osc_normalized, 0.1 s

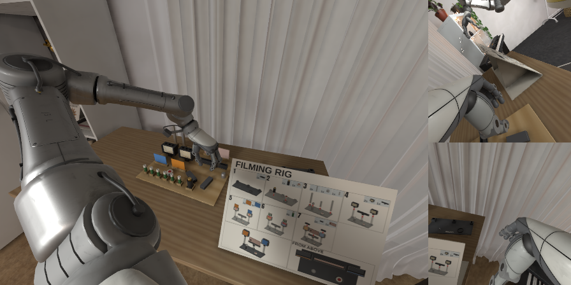R 650 -146 321, -10 28 -95, 98 21 -4, 104, tips 9 -10 133, 25 112 135, 7 113 135, -11 113 131. L 435 446 162, 1 -1 -100, -41 91 -1, 35, tips 14 -25 134, 26 -76 135, 6 -76 135, -11 -43 72. Base. Head 46 33. Camera 121 71 587, 58 61 -55, 72 -69 0

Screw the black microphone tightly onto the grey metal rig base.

[0.000, 0.000, 0.000, 0.000, 0.000, 0.000, -1.00, 0.000, 0.000, 0.000, 0.000, 0.000, 0.000, 0.000, 0.000, 0.000, 0.000, 0.000, 0.000, -0.061, 0.091, -0.086, -0.001, -0.002, -0.069, 0.33, 0.000, 0.000, 0.000, 0.000, 0.000, 0.000, 0.000, 0.000, 0.000, 0.000, 0.000, 0.000, 0.000, 0.000, 0.000, 0.000, 0.000]
